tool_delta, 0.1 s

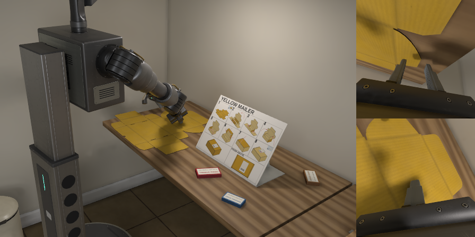R 39 870 1923, 24 72 65, 81 -51 27, 0. L -72 848 2085, 51 82 24, -58 13 80, 44. Base. Camera 887, 1 41 91, 100 -3 0

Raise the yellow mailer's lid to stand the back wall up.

R495479494502499500500 L500500500 B500500500
